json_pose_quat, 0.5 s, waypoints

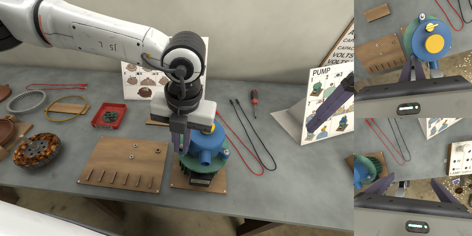R 441 -287 279, 0 0 -100, -11 -99 0, 128. L 374 70 183, 0 0 -100, -1 -100 0, 12. Base. Head 15 48. Camera 146 21 561, 65 17 -74, 26 -97 0
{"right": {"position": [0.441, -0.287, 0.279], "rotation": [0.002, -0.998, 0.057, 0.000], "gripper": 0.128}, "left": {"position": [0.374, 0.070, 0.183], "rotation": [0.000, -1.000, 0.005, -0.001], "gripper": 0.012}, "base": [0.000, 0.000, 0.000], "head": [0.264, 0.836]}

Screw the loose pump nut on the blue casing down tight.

{"right": {"position": [0.441, -0.287, 0.278]}, "left": {"position": [0.379, 0.077, 0.183], "rotation": [0.001, -0.854, 0.521, 0.000], "gripper": 0.000}, "head": [0.266, 0.835]}
